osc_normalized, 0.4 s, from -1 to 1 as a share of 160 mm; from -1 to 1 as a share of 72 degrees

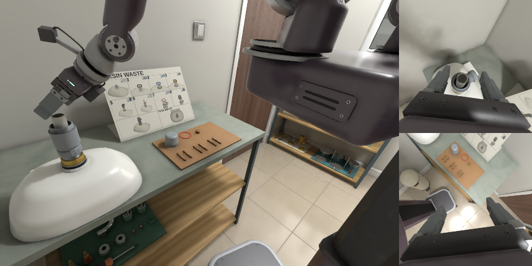R 318 -138 419, 26 35 -90, 94 -31 15, 94. L 317 587 280, 29 71 -64, 93 -37 1, 70. Camera -181 443 458, 78 -37 -50, -39 -92 6

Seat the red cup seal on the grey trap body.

[-0.002, -0.004, 0.000, 0.000, 0.000, 0.000, -1.00, 0.212, -0.436, -0.016, 0.002, -0.001, 0.000, 0.36]
